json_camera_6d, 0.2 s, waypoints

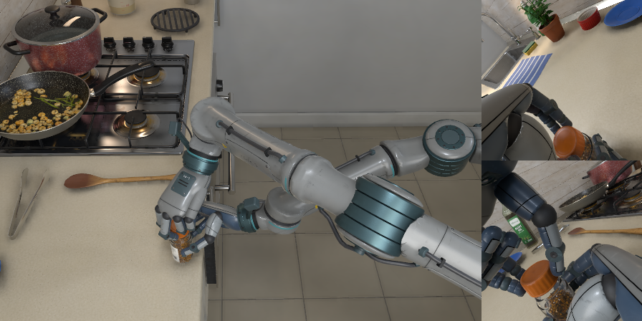R -126 161 933, -73 66 -15, -61 -54 58, 33, tips 14 18 122, 21 65 123, 3 67 123, -14 68 119, -28 62 108. L -122 128 891, -2 73 69, 55 -57 61, 31, tips 14 -19 122, 24 -65 122, 7 -65 122, -8 -29 68, -16 -31 58. Camera 810, 1 -73 -69
{"right": {"position": [-0.126, 0.161, 0.933], "rotation": [-0.301, -0.512, -0.804, -0.610, -0.544, 0.575], "gripper": 0.033, "thumb": [0.014, 0.018, 0.122], "index": [0.021, 0.065, 0.123], "middle": [0.003, 0.067, 0.123], "ring": [-0.014, 0.068, 0.119], "little": [-0.028, 0.062, 0.108]}, "left": {"position": [-0.122, 0.128, 0.891], "rotation": [-0.832, -0.393, 0.391, 0.554, -0.565, 0.611], "gripper": 0.031, "thumb": [0.014, -0.019, 0.122], "index": [0.024, -0.065, 0.122], "middle": [0.007, -0.065, 0.122], "ring": [-0.008, -0.029, 0.068], "little": [-0.016, -0.031, 0.058]}}

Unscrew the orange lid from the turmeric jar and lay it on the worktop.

{"right": {"position": [-0.125, 0.161, 0.933], "rotation": [-0.301, -0.512, -0.805, -0.610, -0.545, 0.575], "gripper": 0.018, "thumb": [0.015, 0.050, 0.111], "index": [0.020, 0.051, 0.119], "middle": [0.004, 0.053, 0.118], "ring": [-0.013, 0.064, 0.119], "little": [-0.028, 0.062, 0.108]}, "left": {"position": [-0.121, 0.129, 0.891], "rotation": [-0.928, -0.268, 0.258, 0.372, -0.632, 0.680], "gripper": 0.016, "thumb": [0.019, -0.051, 0.111], "index": [0.021, -0.048, 0.117], "middle": [0.006, -0.050, 0.116], "ring": [-0.008, -0.028, 0.065], "little": [-0.016, -0.031, 0.057]}}
